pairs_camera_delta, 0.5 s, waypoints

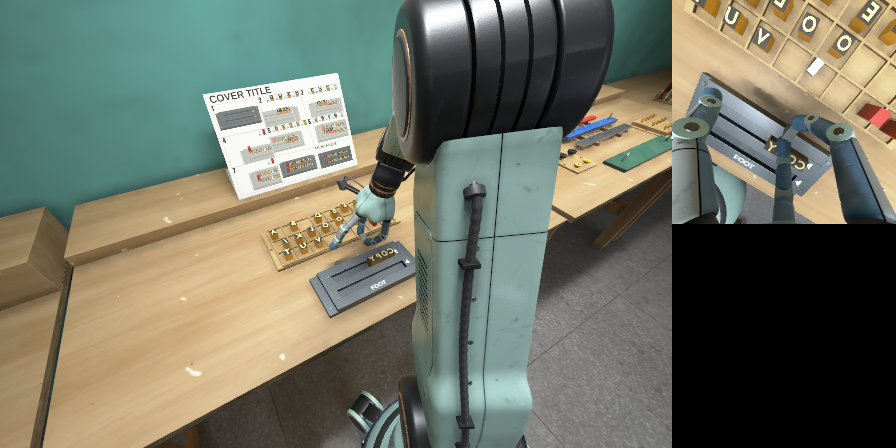R 64 31 699, -22 70 68, 84 -22 50, 63, tips 0 -82 147, 16 9 147, -16 9 147. Base. Camera 577, 0 -72 -69

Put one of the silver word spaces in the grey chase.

position x=+4 y=+42 z=-36 rotation rx=+2.7 ry=+0.1 rz=+1.7 grip=-15 thumb thumb_x=+0 thumb_y=+0 thumb_z=+0 index index_x=-10 index_y=-1 index_z=-4 middle middle_x=+9 middle_y=-1 middle_z=-3
